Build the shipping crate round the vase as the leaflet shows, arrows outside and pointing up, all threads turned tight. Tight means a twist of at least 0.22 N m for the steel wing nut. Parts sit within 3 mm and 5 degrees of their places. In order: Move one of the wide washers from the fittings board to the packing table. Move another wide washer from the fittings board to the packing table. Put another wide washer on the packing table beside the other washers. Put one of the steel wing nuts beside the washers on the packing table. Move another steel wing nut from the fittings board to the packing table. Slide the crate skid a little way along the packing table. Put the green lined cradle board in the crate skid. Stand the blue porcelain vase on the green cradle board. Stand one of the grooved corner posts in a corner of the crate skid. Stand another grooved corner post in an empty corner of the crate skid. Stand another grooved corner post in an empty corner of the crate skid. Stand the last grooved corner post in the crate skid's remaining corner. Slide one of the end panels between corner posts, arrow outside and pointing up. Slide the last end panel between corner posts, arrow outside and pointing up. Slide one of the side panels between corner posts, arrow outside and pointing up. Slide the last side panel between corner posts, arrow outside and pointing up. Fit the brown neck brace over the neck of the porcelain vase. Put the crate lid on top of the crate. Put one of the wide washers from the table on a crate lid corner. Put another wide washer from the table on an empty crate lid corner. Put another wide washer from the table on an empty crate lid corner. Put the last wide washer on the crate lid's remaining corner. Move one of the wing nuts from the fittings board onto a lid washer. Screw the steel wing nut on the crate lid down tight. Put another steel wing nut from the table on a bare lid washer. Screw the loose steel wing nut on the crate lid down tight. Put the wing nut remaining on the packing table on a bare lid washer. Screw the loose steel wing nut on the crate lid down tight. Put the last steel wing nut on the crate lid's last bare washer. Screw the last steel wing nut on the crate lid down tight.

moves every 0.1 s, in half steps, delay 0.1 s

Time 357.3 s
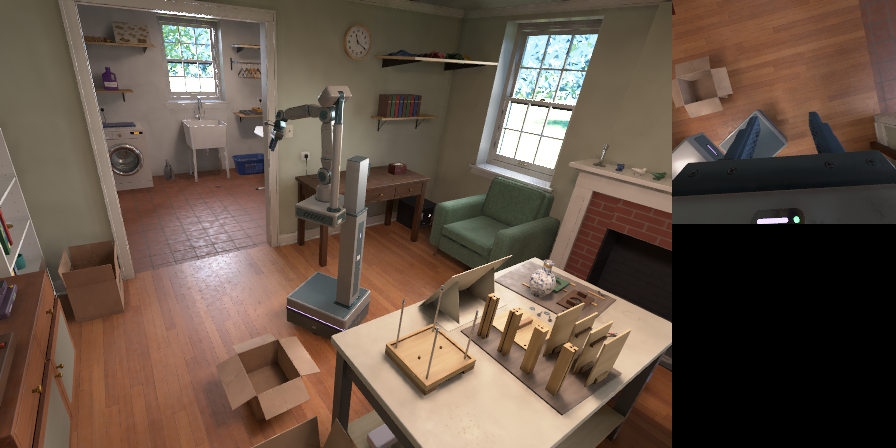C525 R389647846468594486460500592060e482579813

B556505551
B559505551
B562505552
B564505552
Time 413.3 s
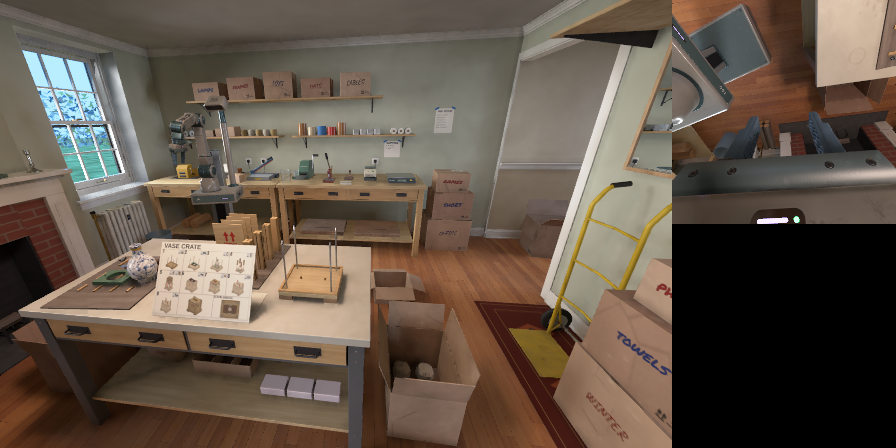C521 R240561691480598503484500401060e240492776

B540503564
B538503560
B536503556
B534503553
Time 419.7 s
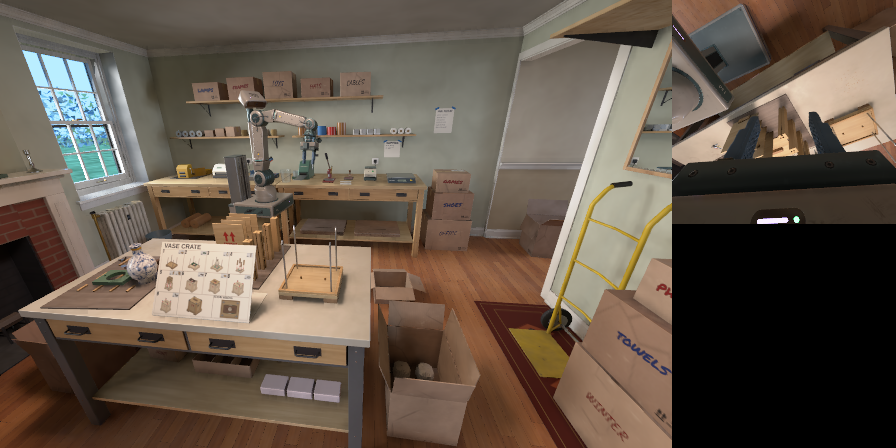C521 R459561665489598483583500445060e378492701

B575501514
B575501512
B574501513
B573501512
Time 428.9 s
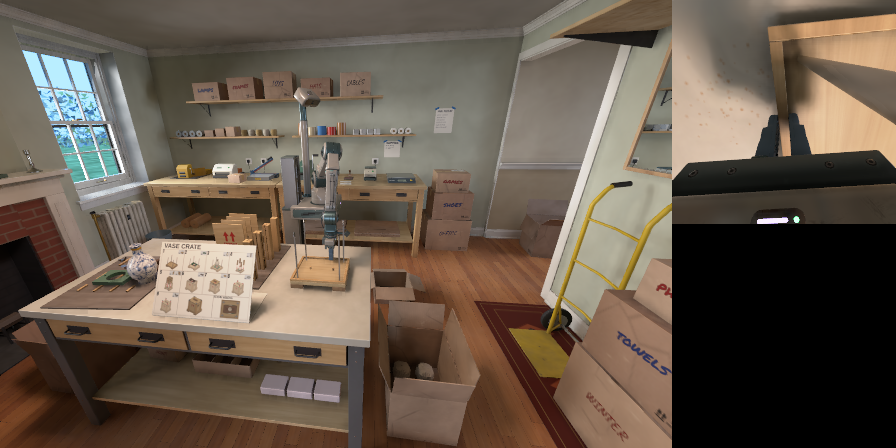C521 R491672560500600499484499401012e493536604

R525500559
R523502553
R520502546
R513502530
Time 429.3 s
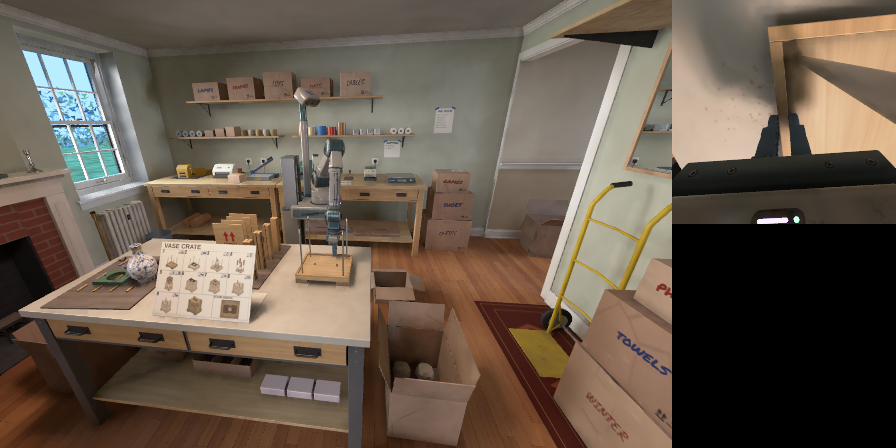C521 R495672570500600499484499401012e497533607

R510502520
R506502515
hold
hold
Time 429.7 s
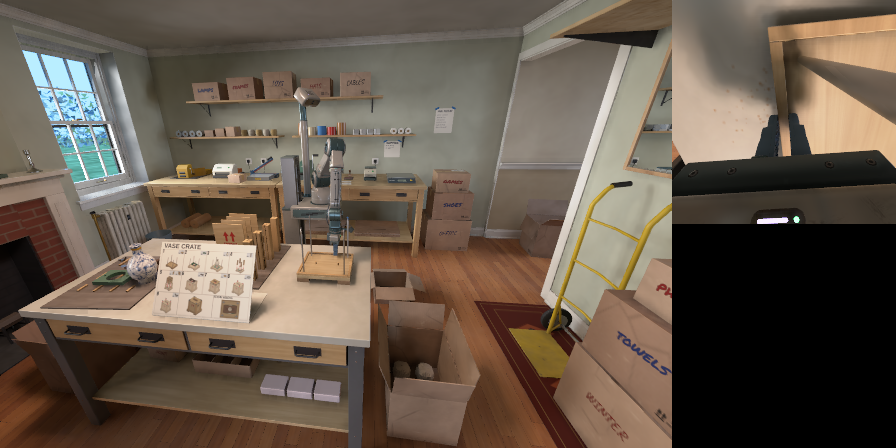C521 R496672572500600499484499401012e498532608

R502500501500500500500
hold
hold
hold
R500500500
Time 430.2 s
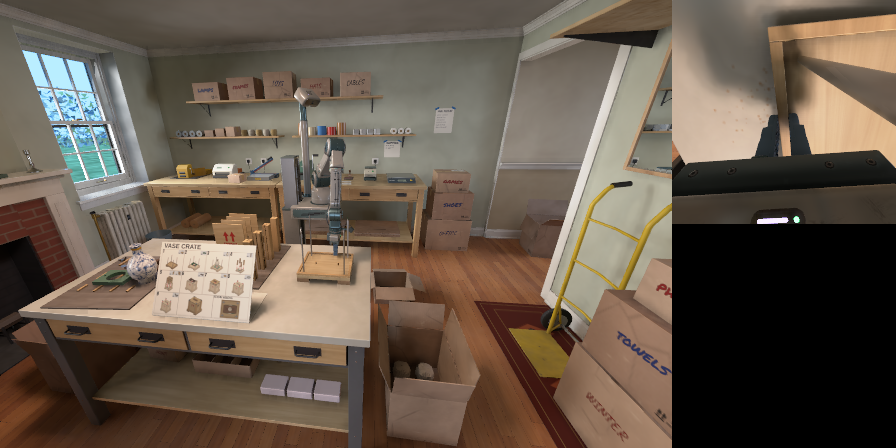C521 R496672572500600499484499401012e498532608

hold
hold
hold
R500500500500500500522
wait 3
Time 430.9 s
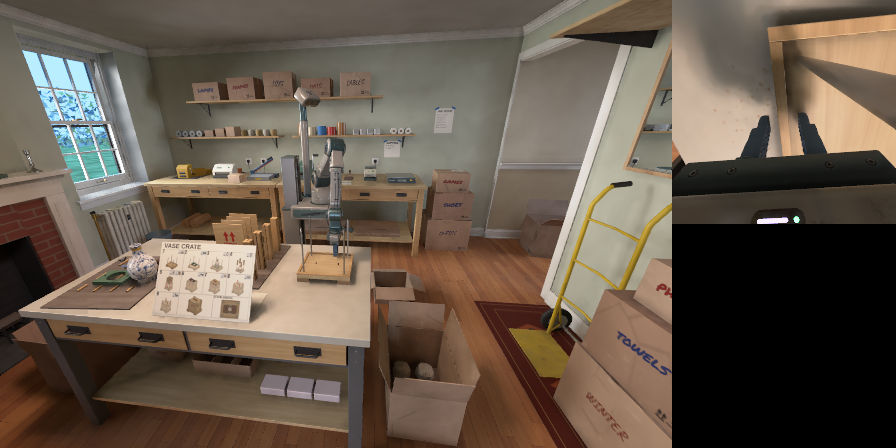C521 R496672572500600499484499401034e498532608

hold
R502492504
R504480508501500498500
R504458508
R501432506
R500410503
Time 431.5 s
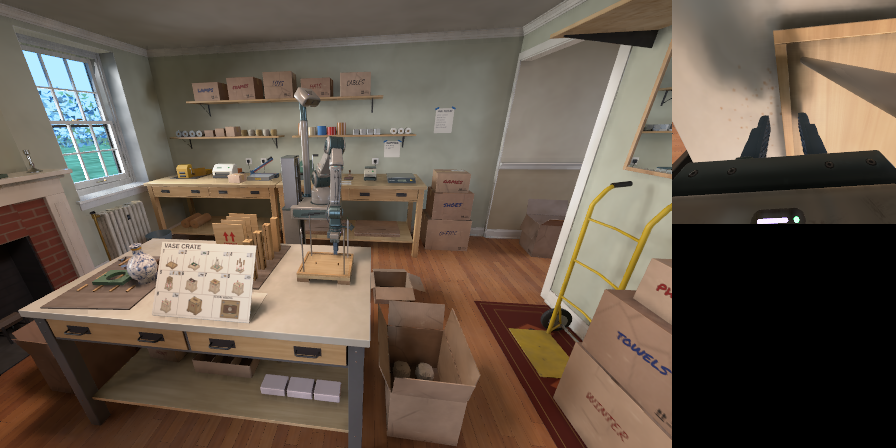C521 R497666573500600500484500401034e497525613

R502396501
R500392500
R499392502502500501506
R499392502
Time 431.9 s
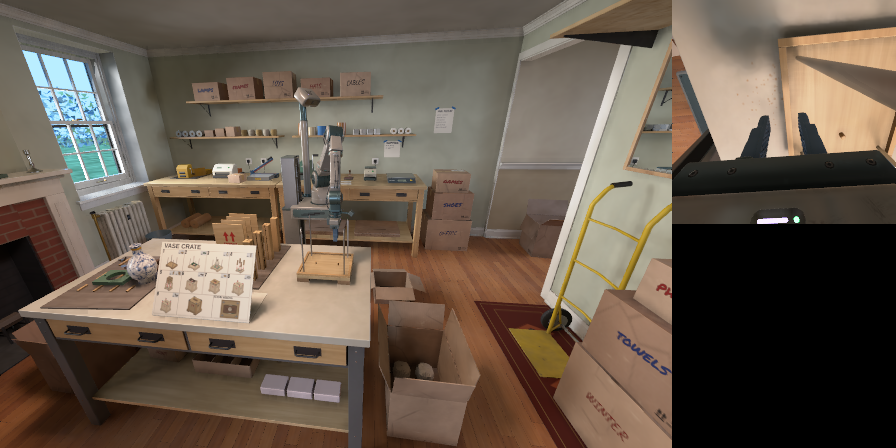C521 R497647573500600500484500401034e496515624

R500390500
R497394498
R492400491
R481414483
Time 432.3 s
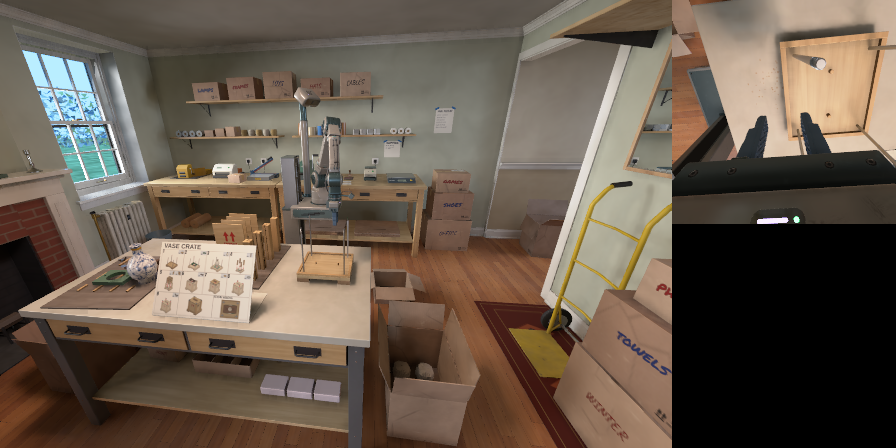C521 R497624573500600500485500401040e493505638

R472430474
R458448463
R446462449500498500500
R436478439500496500500
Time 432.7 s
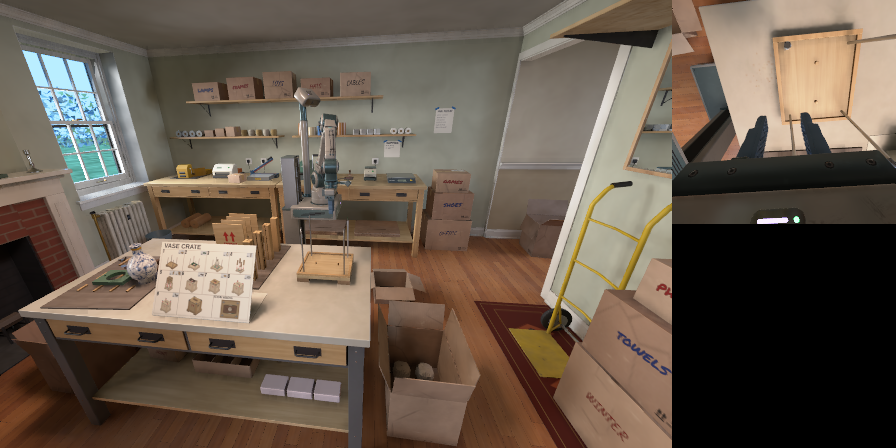C521 R491608568500600500485500401040e489501642

R430490434500496500500
R423498429500496500500
R419500425500496500500
R417500424500496500500
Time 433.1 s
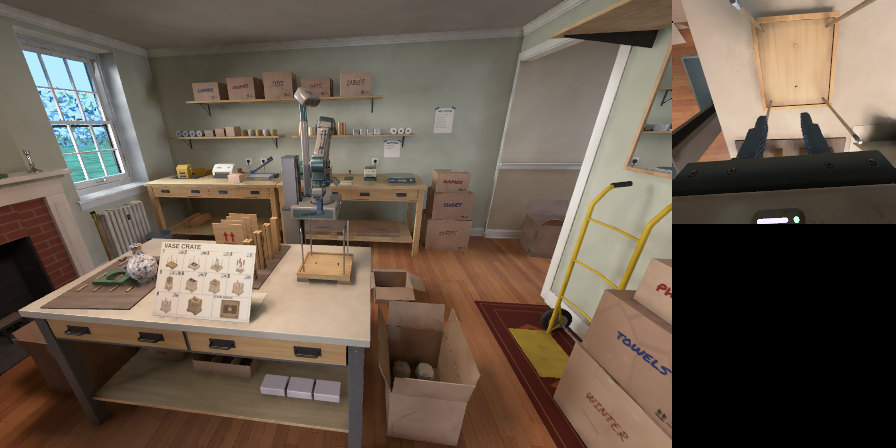C521 R476605554500600500488500401040e485506633

R417500424499496502500
R420500424499496502500
R421500425
R421500425500498500500
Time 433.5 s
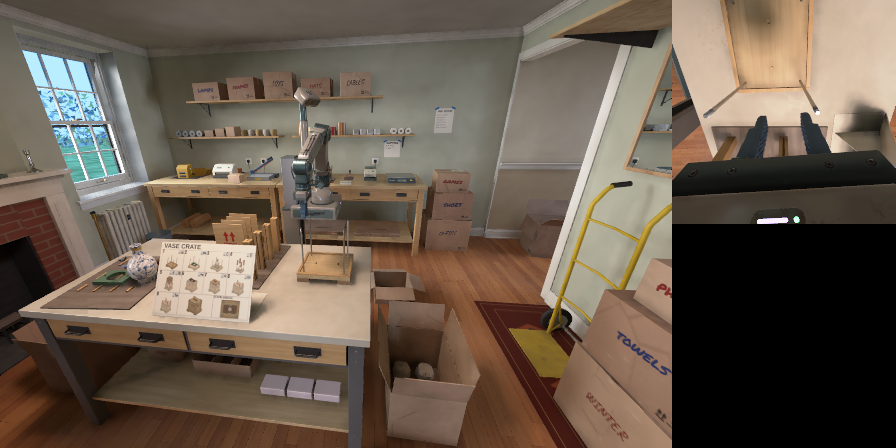C521 R456605536500600500491500400040e476519615

R419498425500496500500
R420500427499496502500
R425500430499496502500
R441500442
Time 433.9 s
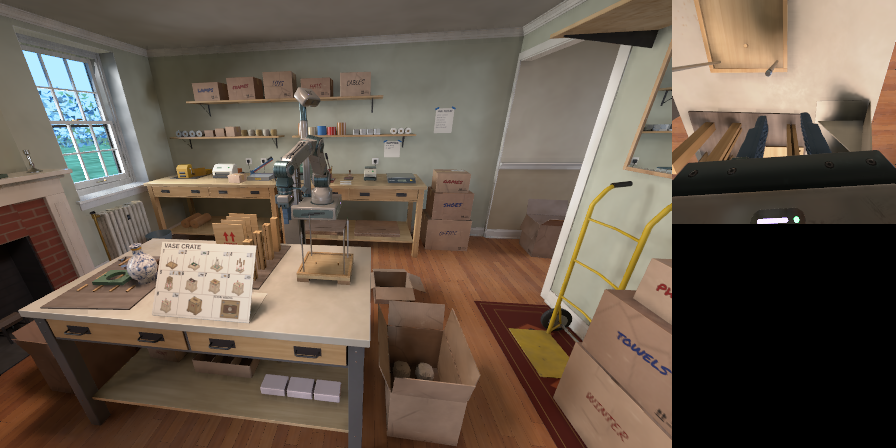C521 R441605523500600501493501400040e467530605

R459500461
R479500479
hold
hold
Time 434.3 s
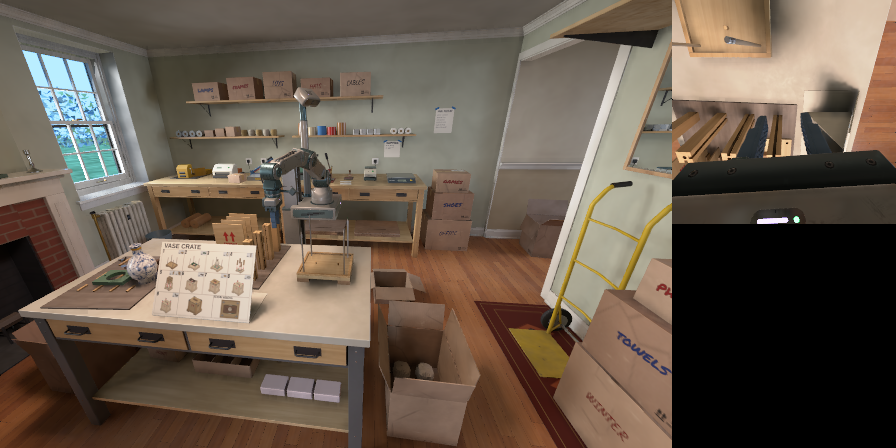C521 R431605514500600501494501400040e459545598

hold
hold
R500500500500498500500
B499500500
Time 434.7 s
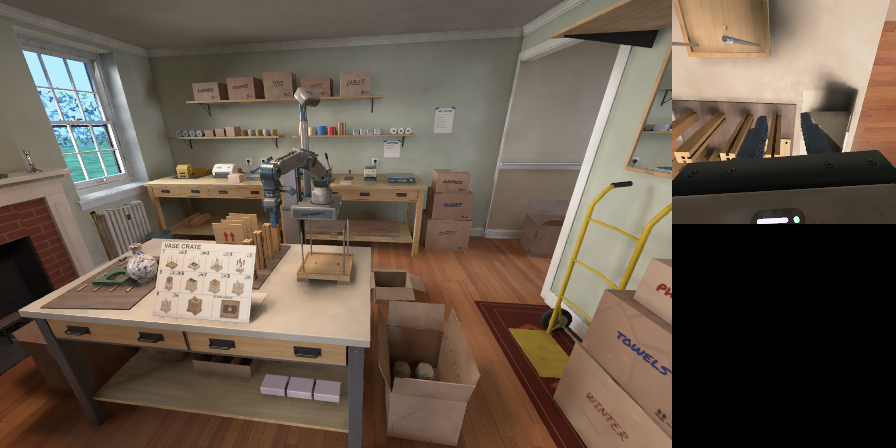C521 R431605514500600500494500400040e459545598

B495500500
B489500500
B482500500
B476500500
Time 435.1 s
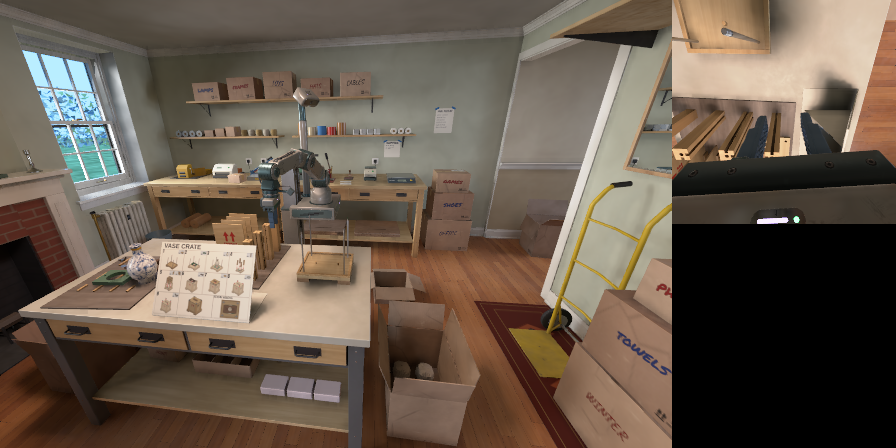C521 R429605514500600500495500400040e457545598

B471500500
B466500500
B461500500
B456500500
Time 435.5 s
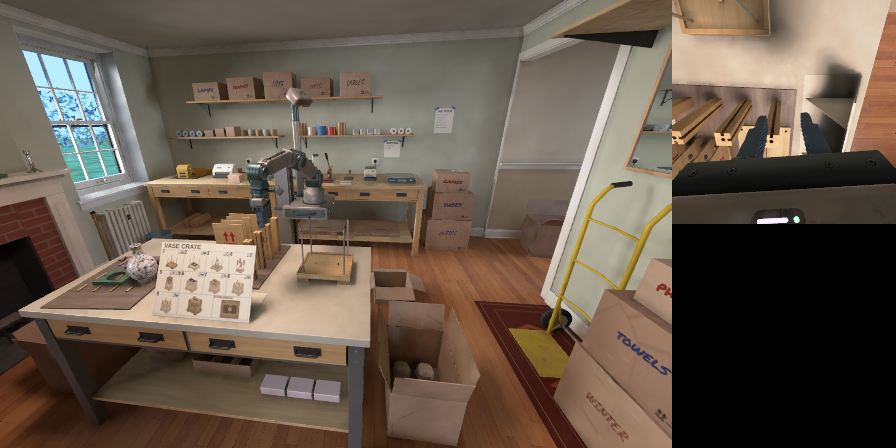C521 R414605516500600500495500400040e441545600

B451500500
B447500500
B443500500
B439500500
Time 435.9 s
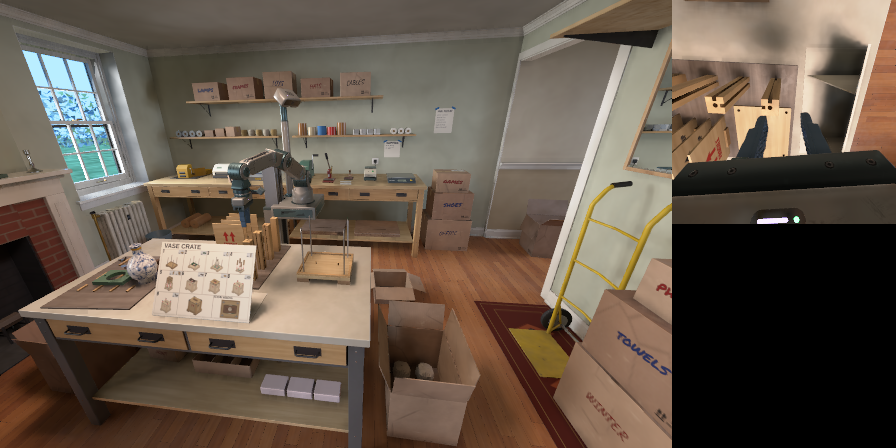C521 R395605519500600500495500400040e425545602

B436500500
B433500500
B430500500
B427500500
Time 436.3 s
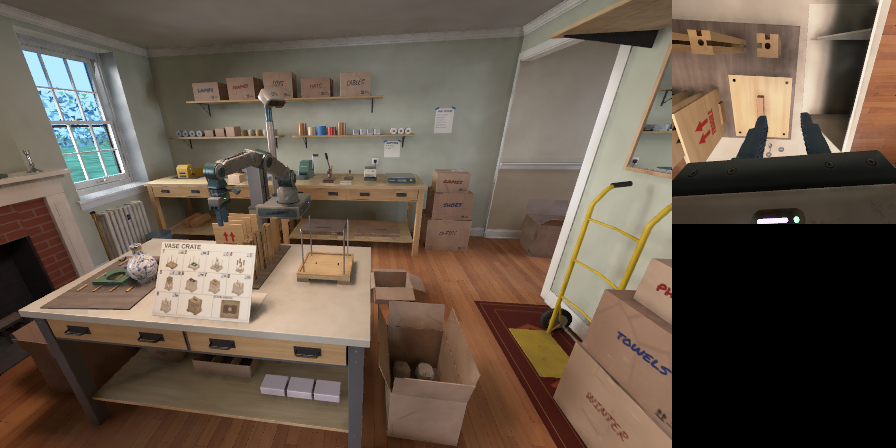C521 R368605523500600500495500400040e399545606

B426500500
B425500500
B424500500
B423500500
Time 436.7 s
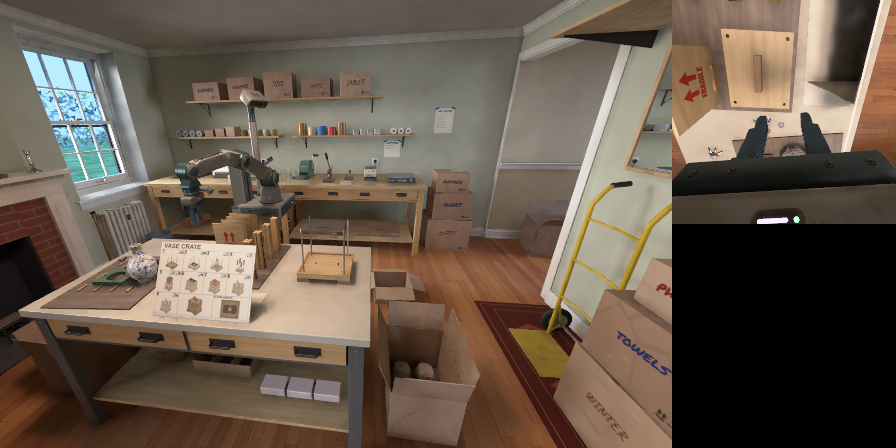C521 R333605528500600500495500400040e360545612

B423500500
B424500499
B425500499
B426500500
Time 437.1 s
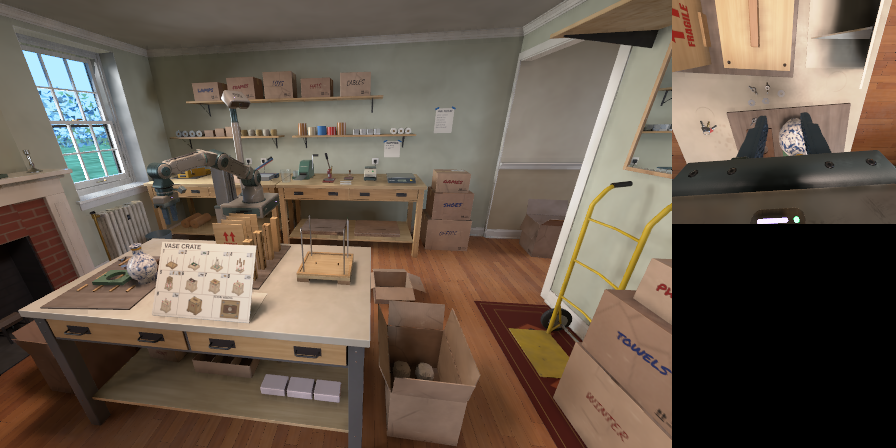C521 R305605532500600500495500400040e336545615

B427500500
B430500500
B433500500
B435500500
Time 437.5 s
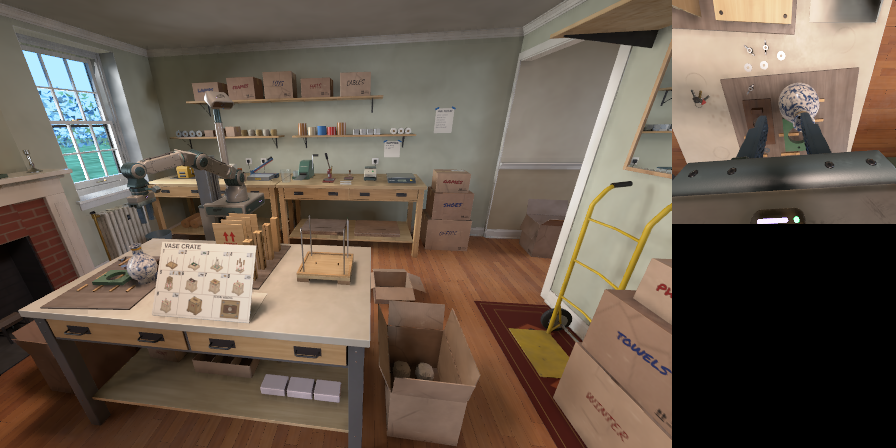C521 R274605536500600500495500400040e305545620

B438500500
B442500500
B447500500
B451500500
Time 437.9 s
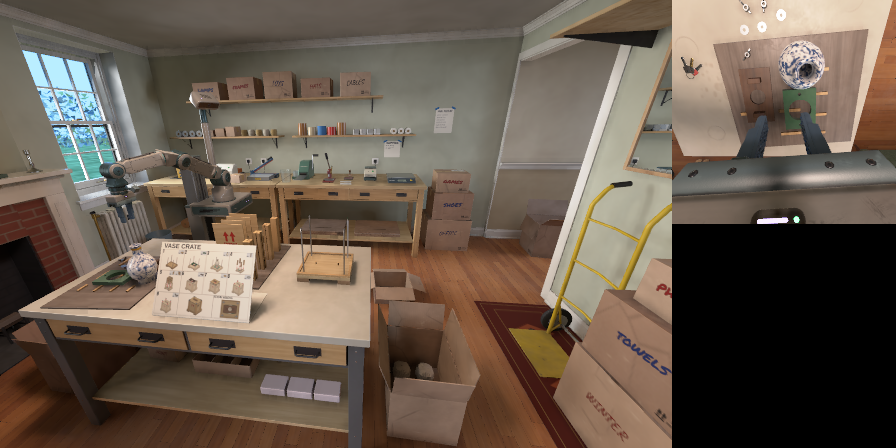C521 R246605540500600500495500400040e274545624

B456500500
B461500500
B466500500
B471500500
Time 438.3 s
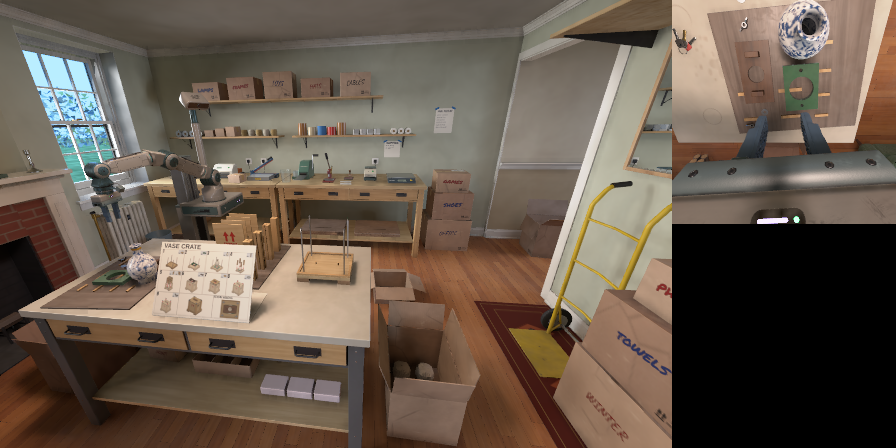C521 R230605543500600500495500400040e257545627

B477500500
B482500500
B488500500
B494500500
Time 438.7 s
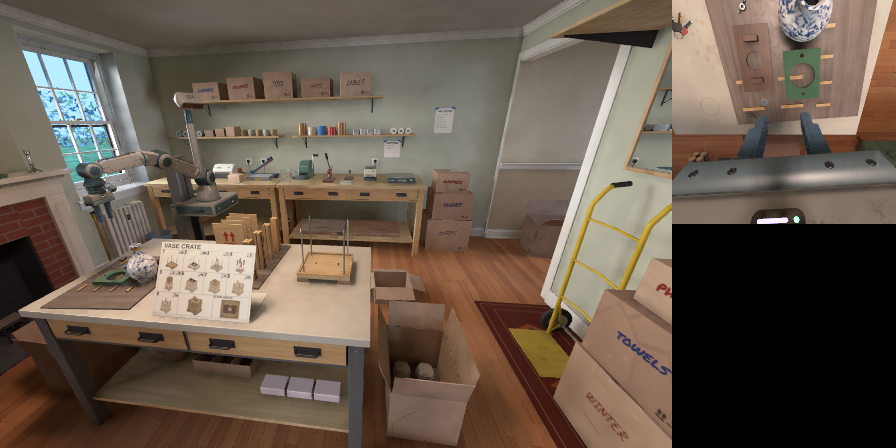C521 R222605544500600500495500400040e250545627

hold
hold
hold
hold
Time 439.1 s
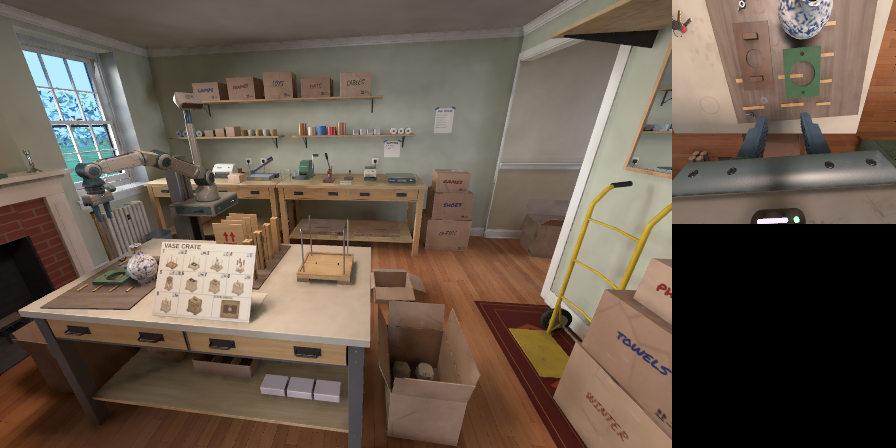C521 R221605544500600500495500400040e249545628

R500512500
R503526500
R504550498
R504572498
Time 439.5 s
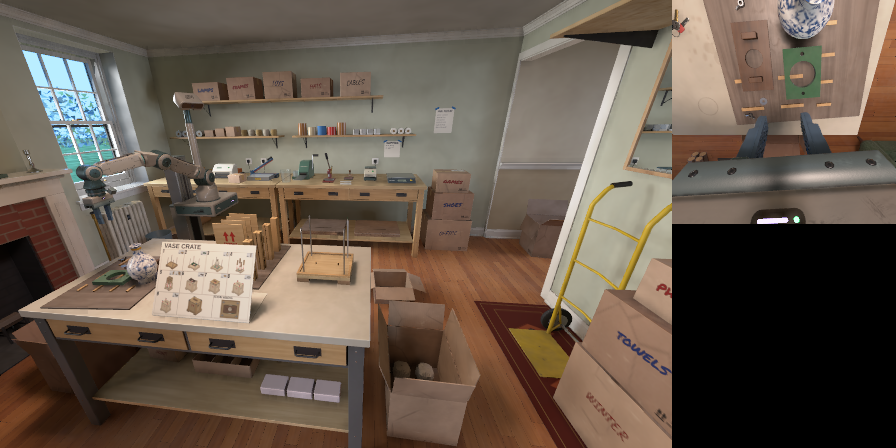C521 R222609544500600500495500400040e249545628

R504590498
R504596498
R505598496
R505596496
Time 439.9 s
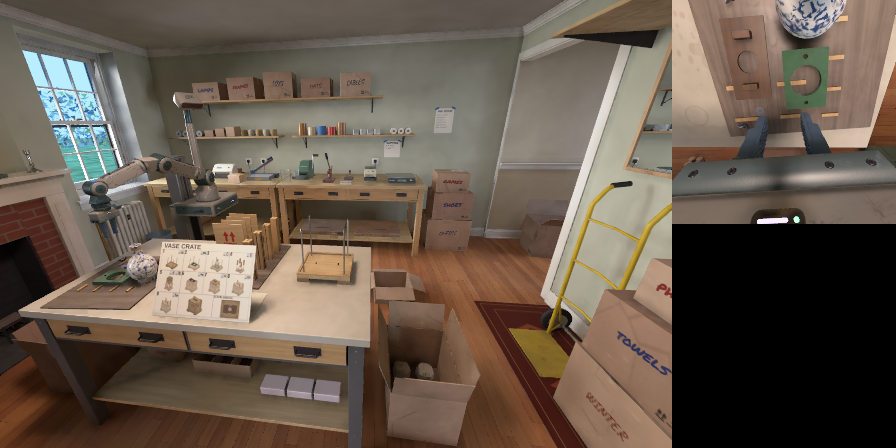C521 R223628543500600501494501400040e250550625

R505598496
R504598498
R504592498
R502582497
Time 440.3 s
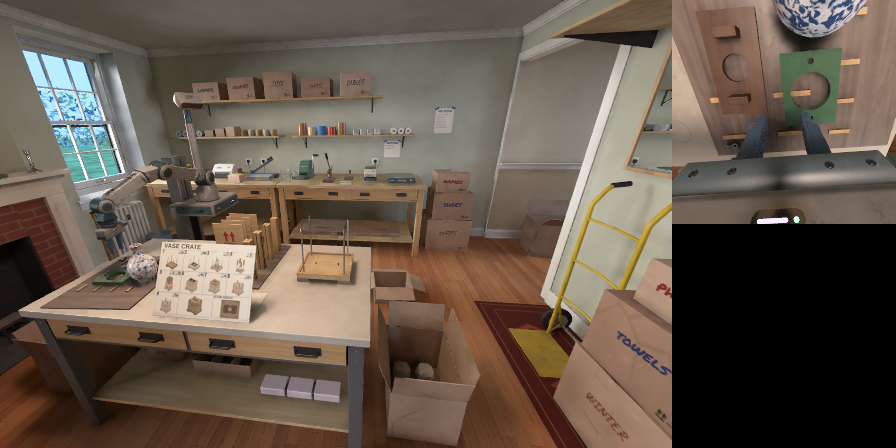C521 R224649543500600501494501400040e250559622

R502558497
R501536498
R502516501
R500506500
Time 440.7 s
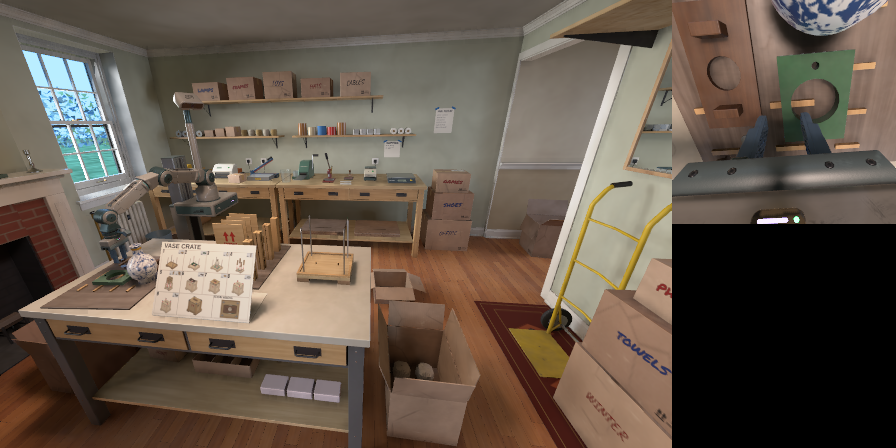C521 R224660542500600501494501400040e249567620

hold
hold
R500512500
R498526499
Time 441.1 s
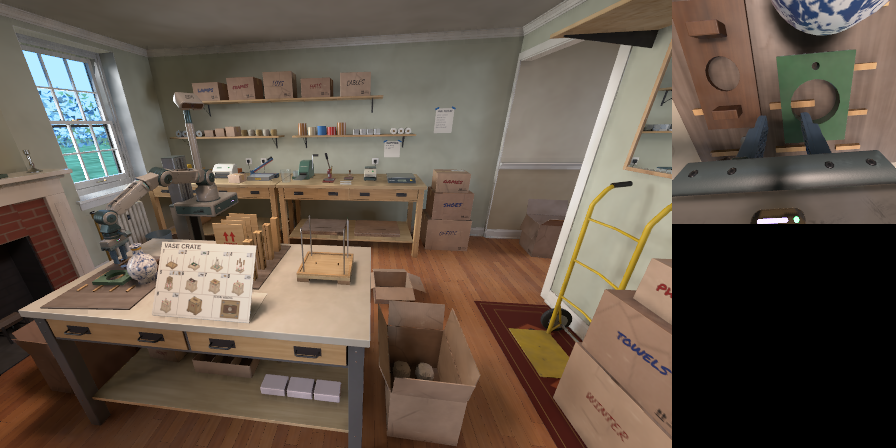C521 R224660542500600500494500400040e249568620

R495546496501502498500
R495558496
R497562498
R501550498
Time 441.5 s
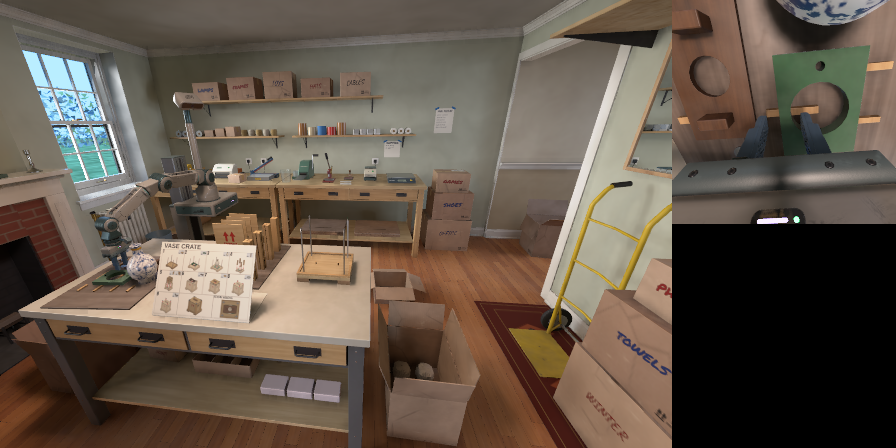C521 R223671542501600501493501400040e248576619

R500536500
R500522500
R500510500
hold
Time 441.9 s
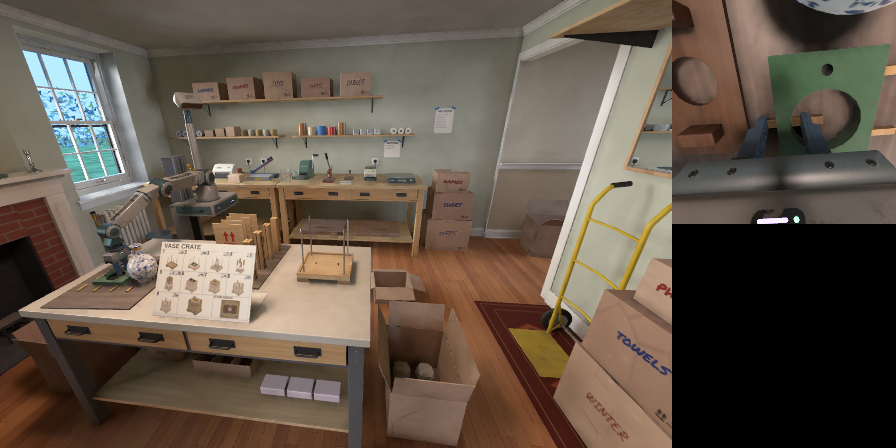C521 R223677542501600501493501400040e247583618

hold
R500500500500500500460
hold
hold
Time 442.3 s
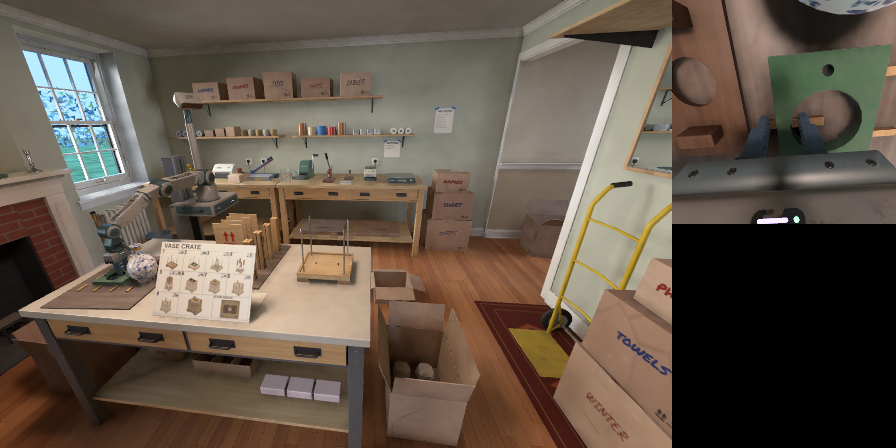C521 R223678542501600501493501400019e247583618

hold
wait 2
R500486500
R500470500
R500440500
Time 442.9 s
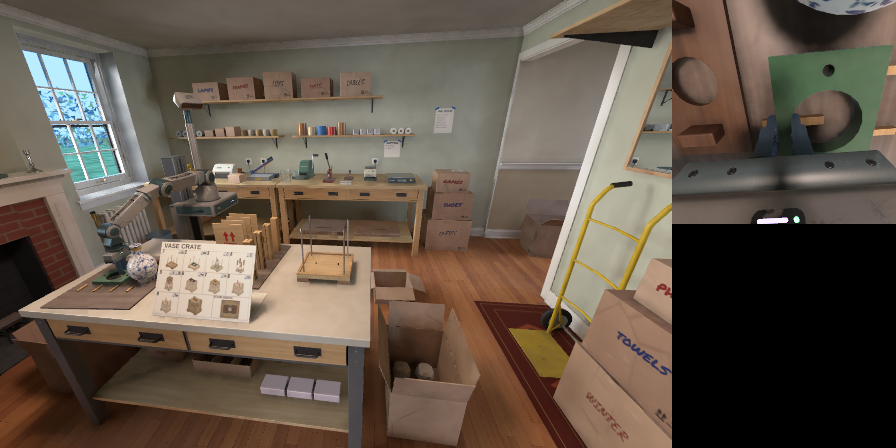C521 R223676542501600501493501400015e247582618

R500416500
R500400500
R502394501
R502390501e512436511
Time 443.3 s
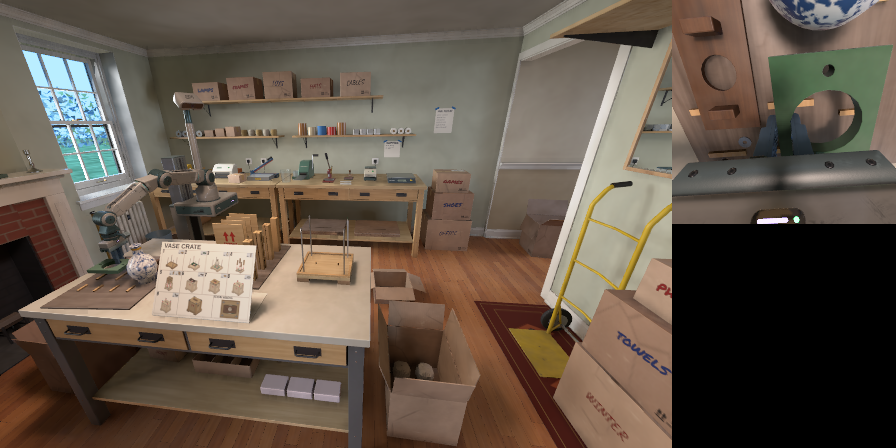C521 R223656542501600501493501400015e248566620

R502388501
R502388501
R499388502
R502392501
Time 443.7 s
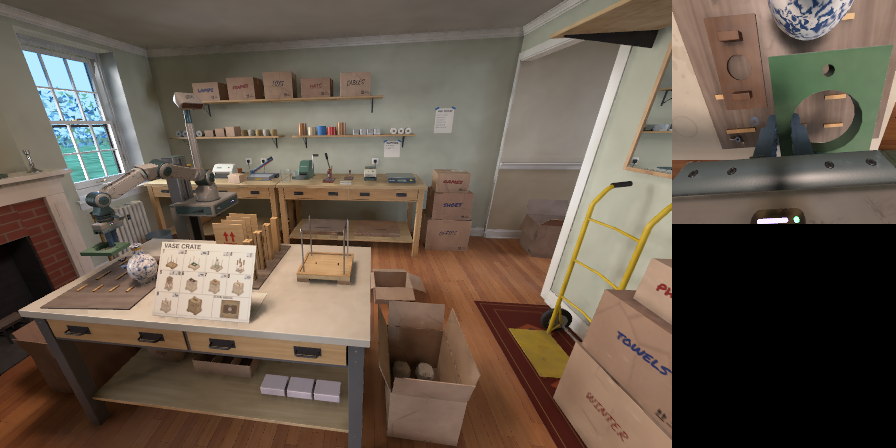C521 R224632542501600501494501400015e250555623

R509400502500502500500
R522414504
R535426507
R553444510
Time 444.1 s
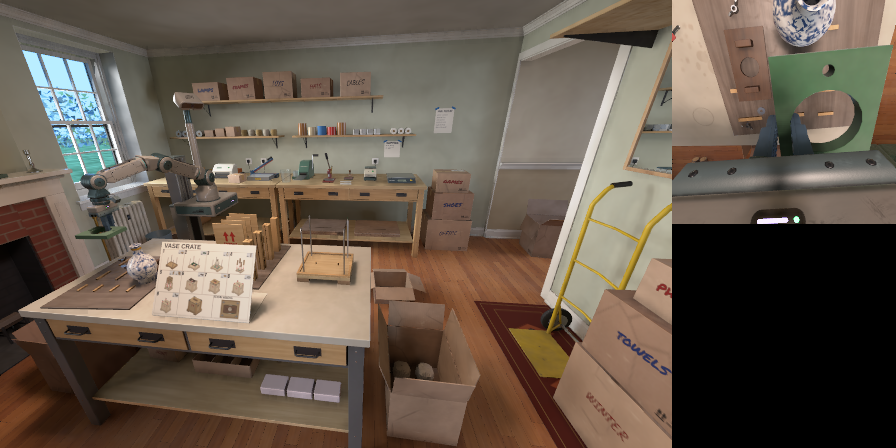C521 R228614542501600501493501400015e252547626

R569458515500502500500
R585474517
R597486518500502500500
R604494519500502500500
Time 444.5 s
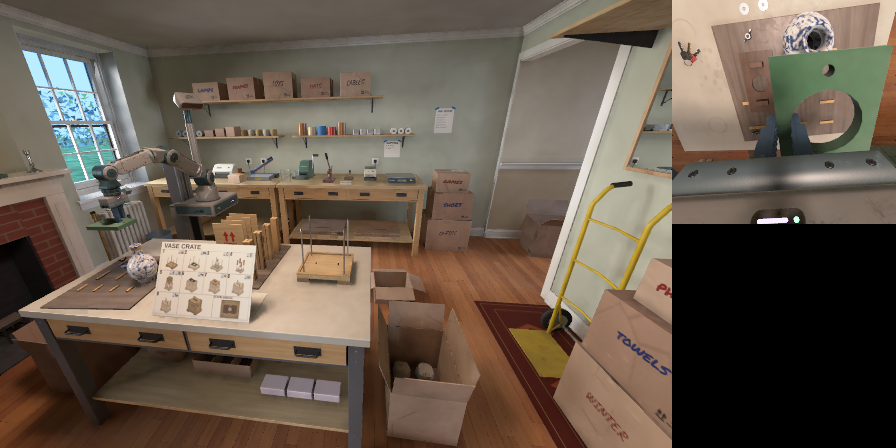C521 R245608545500600501492501400015e262537631

R605496520498502499500
R607498521498502499500
R607500521500504500500e561480522
R607500521
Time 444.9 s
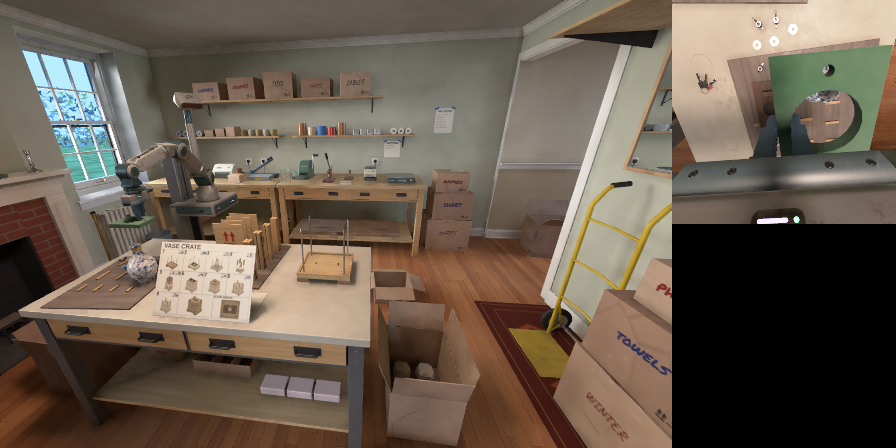C521 R264607549501600501490501401015e271532634

R610498521500502500500
R610496521498502499500
R610500521498502499500
R608500520500502500500
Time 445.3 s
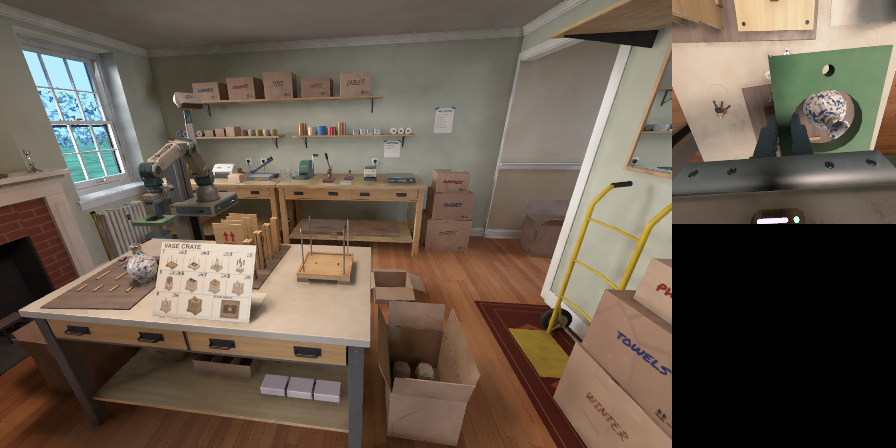C521 R288607553501600501488501401015e283529638

R607500521500502500500
R605498520500502500500
R605498520498502499500
R608500520498504499500
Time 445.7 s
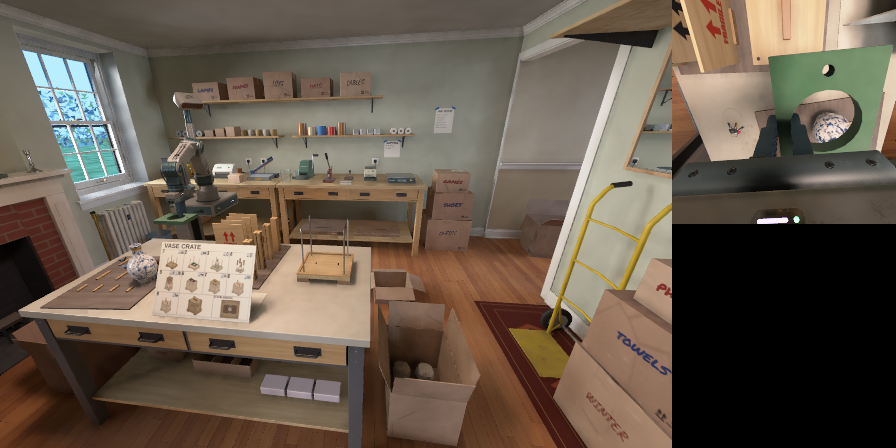C521 R310607557500600501486501401015e293530641

R610500521
R607498521499502502500
R597498518
R572500515498502499500
